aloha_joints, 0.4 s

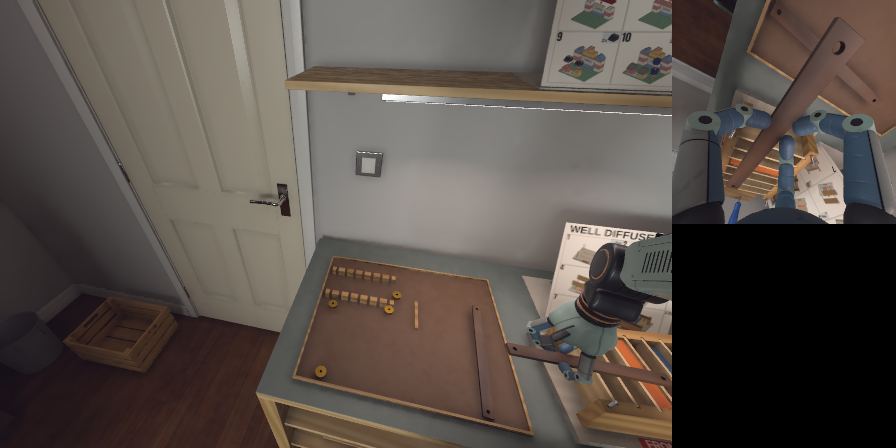R joints 18 17 111 -1 45 -19, 424 -149 1026, 2 -5 -100, 100 3 2, 23, tips 0 -24 133, 13 11 129, -13 11 130. Torso joints 307. Base. Camera 55 229 1574, 78 18 -60, 22 -98 0
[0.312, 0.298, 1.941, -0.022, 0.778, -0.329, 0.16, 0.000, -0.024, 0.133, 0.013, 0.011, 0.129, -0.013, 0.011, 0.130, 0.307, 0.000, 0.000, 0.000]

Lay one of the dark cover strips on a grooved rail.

[0.507, 0.358, 1.844, -0.011, 0.808, -0.551, 0.06, 0.000, -0.016, 0.128, 0.010, 0.005, 0.126, -0.010, 0.005, 0.126, 0.307, 0.000, 0.000, 0.000]
